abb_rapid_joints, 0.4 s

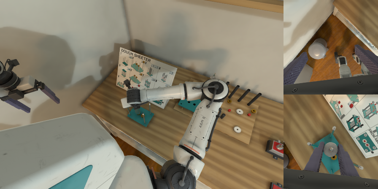R joints 107 51 -106 124 -107 75 77, 474 -199 157, 41 -1 -91, -2 -100 0, 35. L joints 131 31 -116 74 124 -98 37, 509 222 348, 0 0 -100, 0 -100 0, 128. Torso joints 395. Base. Camera 44 -180 890, 54 -8 -84, -30 -95 -10
T_ROB_R: MoveAbsJ [106.6,51.3,-106.1,124.0,-106.8,75.1,77.0], vmax, fine, tool0;
T_ROB_R: g_MoveTo 35.4;
T_ROB_L: MoveAbsJ [131.3,31.2,-115.8,73.7,123.6,-98.0,36.8], vmax, fine, tool0;
T_ROB_L: g_MoveTo 128.0;
Set_torso [395.4];
Set_base [0.0,0.0,0.0];

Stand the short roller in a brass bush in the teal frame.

T_ROB_R: MoveAbsJ [105.2,51.3,-106.8,124.2,-108.7,74.3,77.8], vmax, fine, tool0;
T_ROB_R: g_MoveTo 0.0;
Set_base [-0.1,0.0,0.0];
